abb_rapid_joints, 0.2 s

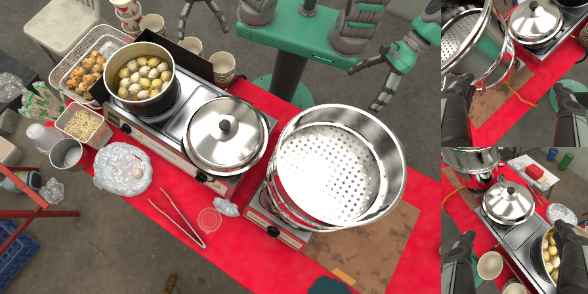R joints 25 -5 13 31 13 16 15, 481 -260 414, 60 35 -72, 64 -75 16, 126, tips 0 -75 146, 12 74 147, -12 74 147. L joints 14 -3 15 27 -3 19 16, 497 258 413, 48 -34 -81, -80 -54 -24, 126, tips 0 75 145, 12 -74 147, -12 -74 147. Camera 1058 78 1135, -31 -17 -94, -40 92 -4
T_ROB_R: MoveAbsJ [25.2,-5.1,13.1,30.5,12.9,15.9,15.3], vmax, fine, tool0;
T_ROB_R: g_MoveTo 126.1;
T_ROB_R: Set_thumb [0.0,-74.9,145.6];
T_ROB_R: Set_index [11.5,73.6,146.7];
T_ROB_R: Set_middle [-11.5,73.6,146.7];
T_ROB_L: MoveAbsJ [13.9,-3.4,14.9,27.2,-2.6,19.2,15.8], vmax, fine, tool0;
T_ROB_L: g_MoveTo 126.1;
T_ROB_L: Set_thumb [0.0,75.2,145.4];
T_ROB_L: Set_index [11.5,-74.1,146.5];
T_ROB_L: Set_middle [-11.5,-74.1,146.5];

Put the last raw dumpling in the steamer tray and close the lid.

! wait
